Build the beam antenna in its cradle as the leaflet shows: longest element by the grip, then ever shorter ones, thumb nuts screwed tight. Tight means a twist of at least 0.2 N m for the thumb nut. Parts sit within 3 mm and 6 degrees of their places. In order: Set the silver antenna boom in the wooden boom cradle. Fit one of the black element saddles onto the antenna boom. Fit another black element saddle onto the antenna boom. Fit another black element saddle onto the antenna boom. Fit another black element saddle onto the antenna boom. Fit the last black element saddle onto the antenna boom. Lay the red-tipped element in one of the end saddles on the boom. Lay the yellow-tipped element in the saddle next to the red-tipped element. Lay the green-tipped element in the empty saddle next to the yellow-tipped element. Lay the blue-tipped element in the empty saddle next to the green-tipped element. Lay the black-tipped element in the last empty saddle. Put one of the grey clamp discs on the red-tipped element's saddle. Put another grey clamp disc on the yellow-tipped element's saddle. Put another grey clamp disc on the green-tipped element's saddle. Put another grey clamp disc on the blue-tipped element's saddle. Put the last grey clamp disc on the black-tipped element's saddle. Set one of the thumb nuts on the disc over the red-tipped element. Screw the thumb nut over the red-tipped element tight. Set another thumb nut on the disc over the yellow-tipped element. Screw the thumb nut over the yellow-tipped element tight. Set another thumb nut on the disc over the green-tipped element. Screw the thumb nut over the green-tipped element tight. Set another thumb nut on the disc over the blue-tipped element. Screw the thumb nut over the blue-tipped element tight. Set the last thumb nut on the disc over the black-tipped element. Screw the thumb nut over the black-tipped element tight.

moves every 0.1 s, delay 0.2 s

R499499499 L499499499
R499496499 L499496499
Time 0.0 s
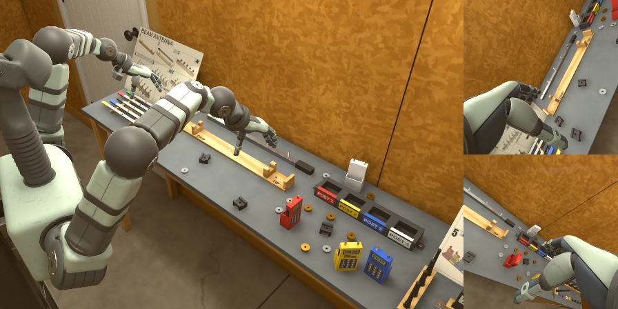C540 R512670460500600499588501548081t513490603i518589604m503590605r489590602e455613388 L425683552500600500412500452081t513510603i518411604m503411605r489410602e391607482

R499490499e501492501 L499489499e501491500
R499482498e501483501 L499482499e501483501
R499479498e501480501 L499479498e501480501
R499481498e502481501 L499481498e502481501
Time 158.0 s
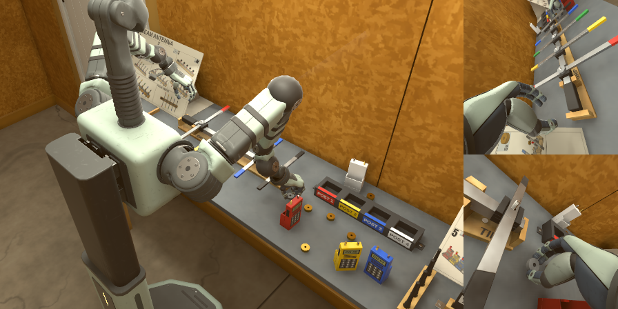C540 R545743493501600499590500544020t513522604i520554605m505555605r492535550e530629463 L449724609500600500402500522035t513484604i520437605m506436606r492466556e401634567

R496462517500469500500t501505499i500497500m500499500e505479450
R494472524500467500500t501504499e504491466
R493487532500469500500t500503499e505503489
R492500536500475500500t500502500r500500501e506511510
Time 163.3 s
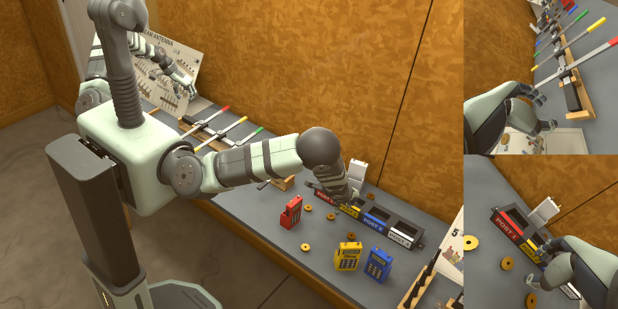C540 R584740464500600500575500566035t513516604i520563605m505563605r492534555e542635412 L449724608500600500402500522035t513484604i520437605m506436606r492466556e401634567

R511503475500505500500
R505501487
R500500496
hold
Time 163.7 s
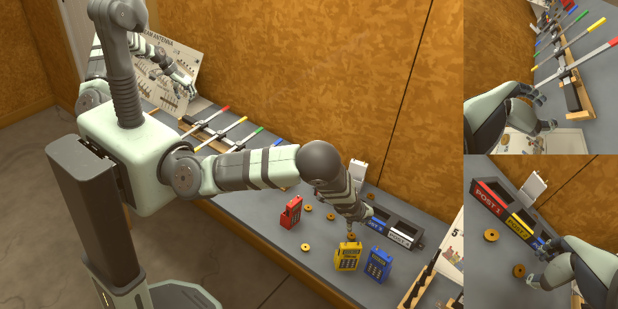C540 R589742452500600500579500561035t513516604i520563605m505563605r492534555e541637406 L449724608500600500402500522035t513484604i520437605m506436606r492466556e401634567

hold
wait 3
R498498500
hold
hold
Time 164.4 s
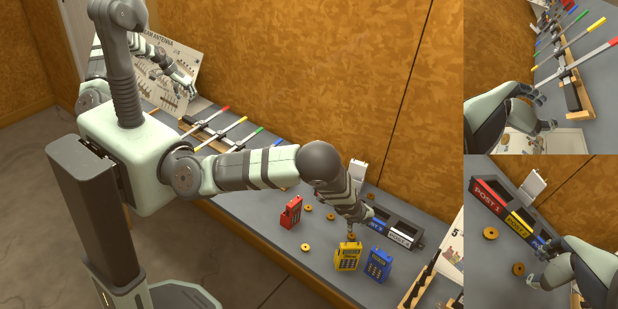C540 R589742453500600500579500561035t513516604i520563605m505563605r492534555e541637406 L449724608500600500402500522035t513484604i520437605m506436606r492466556e401634567

hold
R498510500500501500500e505511500
R498521501
R499523500
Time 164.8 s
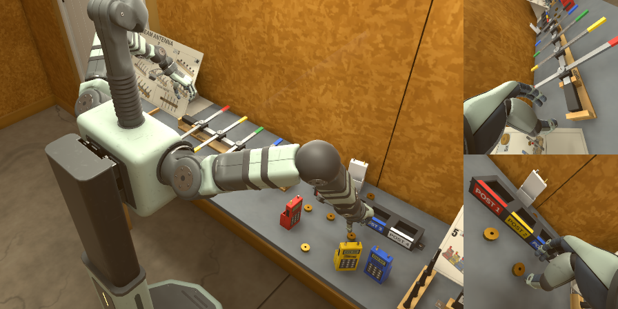C540 R589743453500600500580500560035t513516604i520563605m505563605r492534555e542638406 L449724608500600500402500522035t513484604i520437605m506436606r492466556e401634567

R499519499
R499514500500500500500
R499510500t500501500i500499500m500499500
R498505499t500505500i500495500m500495500
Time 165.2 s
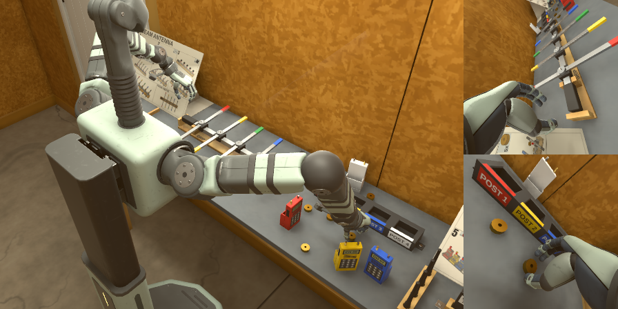C540 R589753453500600500580500560035t513516604i520563605m505563605r492534555e545645407 L449724608500600500402500522035t513484604i520437605m506436606r492466556e401634567

R499502499
Rt500504500i500495500m500495500
Rt500504500i500495500m500495500
Rt500504500
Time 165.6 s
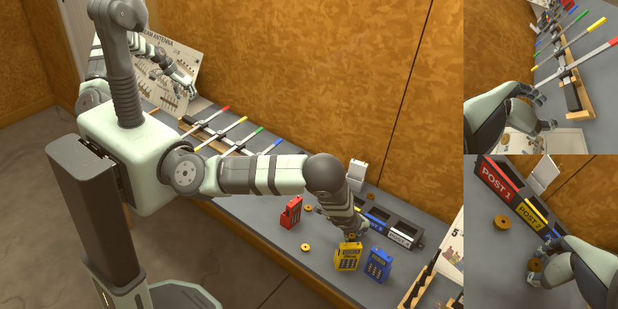C540 R588754453500600500580500560026t513520604i520558605m505558605r492534555e545647408 L449724608500600500402500522035t513484604i520437605m506436606r492466556e401634567

Rt500505499i499498499m500498499
Rt501515496i499494498m500494498r500500498
Rt502523492i498490497m500491496
R499497500t502519493r500500497
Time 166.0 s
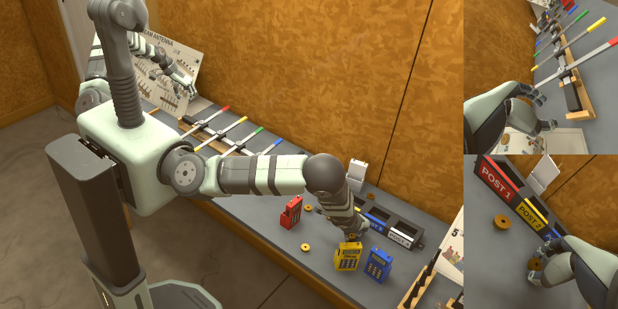C540 R588754453500600500580500560020t513523604i520556605m505555605r492534554e545647408 L449724608500600500402500522035t513484604i520437605m506436606r492466556e401634567

R497488501500498500500t502518494i498489497m500491497
R495478505500493500500t501511497i499491498m500493498r500500498
R488474516500482500500t501510497m500494498r500500498
R481476526500471500500t501510497i499493498m500495498r500500498e496485506
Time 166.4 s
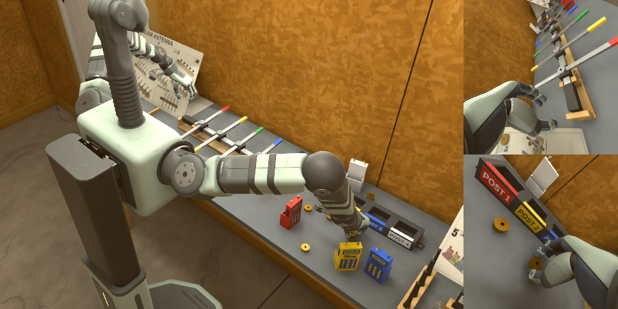C540 R588750454500600500577500564019t513524604i520556605m505555605r492534552e544643407 L449724608500600500402500522035t513484604i520437605m506436606r492466556e401634567

R476476532500464500500t501509498i499494499m500496499r500500498e497486510
R476475534500461500500t501509498r500500498e498486517
R476475534500461500500t501510498r500501498e499487522
R475475534500461500500i499494498m500496498e500489526
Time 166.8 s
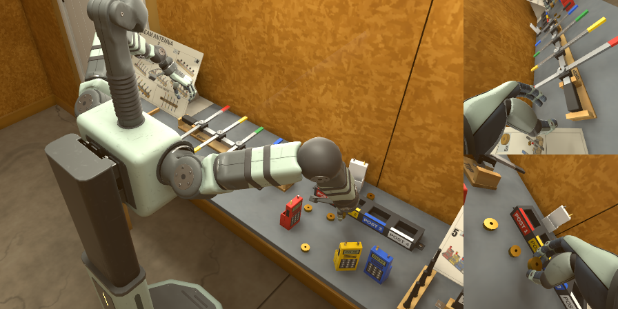C540 R577738470500600500528500596020t513523604i520556606m505555605r492534549e542636412 L449724608500600500402500522035t513484604i520437605m506436606r492466556e401634567

R475475534500461500500e500490528
R476476532500463500500t501509498i499495499m500497499r500501499
R481482525500471500500t501507498i499496499m500498499
R487488516500481500500t501506498i499497499
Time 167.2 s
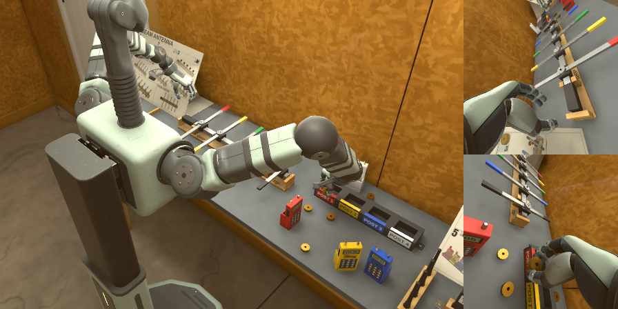C540 R567727484500600500472500596020t513523604i520556605m505555605r492535548e541630423 L449724609500600500402500522035t513484604i520437605m506436606r492466556e401634567

R493493508500490500500t501506499i499496499m500498499
hold
Rt501509498i499494499m500497499
Rt501510498
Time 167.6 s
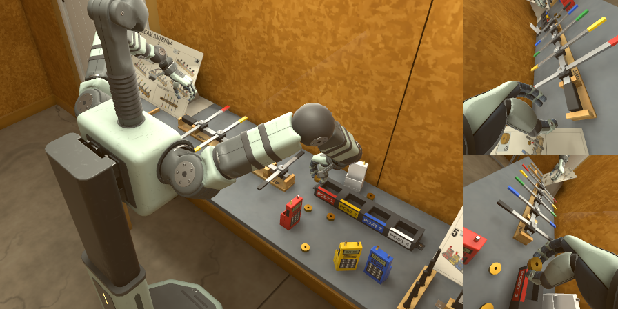C540 R565725488500600500459500591020t513522604i520556605m505555605r492535547e541629428 L449724609500600500402500522035t513484604i520437605m506436606r492466556e401634567

Rt501509498r499501500
R499499499t501508498i499495498
Rt501507498 B500502500
Rt501506499i500496499m500498500 B500507500
